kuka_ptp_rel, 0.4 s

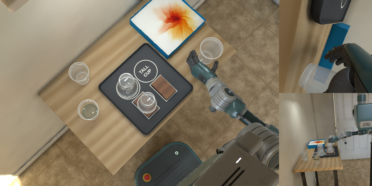R joints -38 28 8 126 -21 -36 -23, 376 -371 44, 45 -77 -45, 83 55 -12, 84, tips 15 -2 125, 21 98 126, 4 98 126, -13 99 121, -28 98 106. Torso joints 737. Base. Camera 225 106 1224, 17 -15 -97, -62 -78 1

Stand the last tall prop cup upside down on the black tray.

PTP_REL {A1 1.51, A2 1.56, A3 0.69, A4 -3.58, A5 1.47, A6 2.08, A7 0.53}
GRIP(87.4)
SET_middle({middle_x 0.0, middle_y 1.0, middle_z 0.1})
